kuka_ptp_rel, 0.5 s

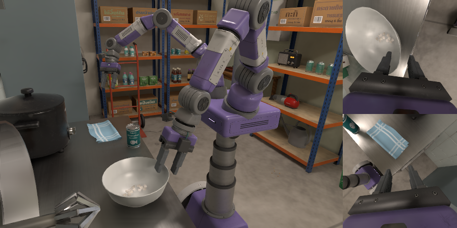R joints 11 36 -21 81 29 57 78, 541 -324 169, 26 42 -87, 85 -53 0, 46. L joints 15 29 -13 115 -11 9 72, 465 353 74, 37 1 -93, -93 -2 -37, 46. Torso joints 313. Camera 679 911 480, -35 -86 -36, -93 37 2

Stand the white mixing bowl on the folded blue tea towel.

R: PTP_REL {A1 0.00, A2 0.14, A3 0.00, A4 -0.18, A5 0.00, A6 0.06, A7 0.07}
L: PTP_REL {A1 0.90, A2 3.69, A3 0.56, A4 -2.00, A5 0.52, A6 -1.70, A7 -0.26}
